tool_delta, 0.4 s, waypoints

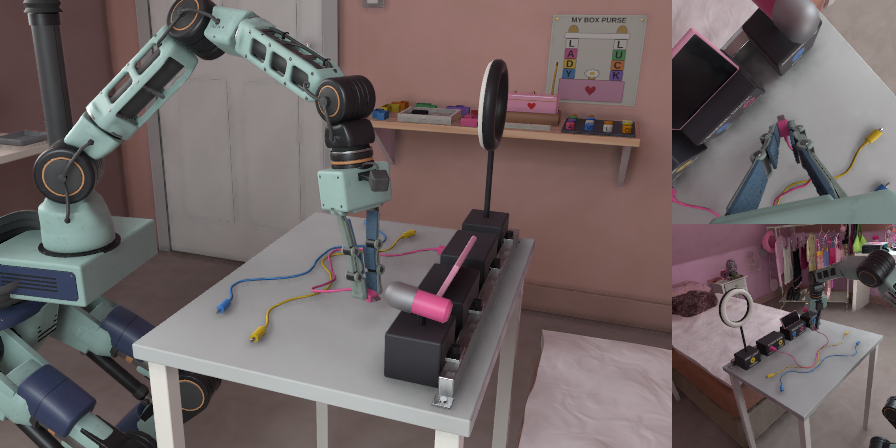R 45 423 937, 11 98 -13, -77 0 -64, 17. Base. Camera 488, 0 33 94, 100 0 0

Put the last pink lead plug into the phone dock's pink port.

R500482509507501466483 B500500500
